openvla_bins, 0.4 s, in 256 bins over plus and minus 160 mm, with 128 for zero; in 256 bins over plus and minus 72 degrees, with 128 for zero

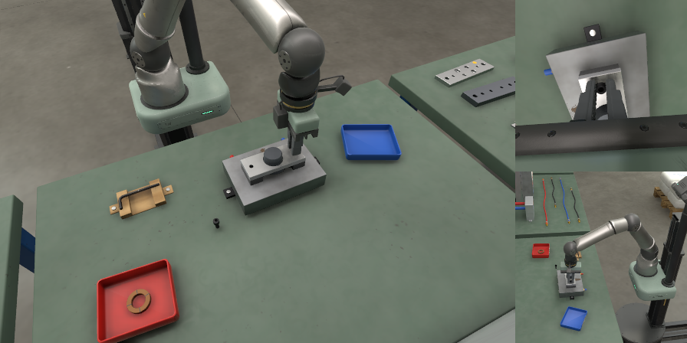R 82 -56 686, 4 63 77, 28 74 -62, 12. Camera 1443, -4 -63 -77

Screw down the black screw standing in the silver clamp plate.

128 128 128 128 129 129 62
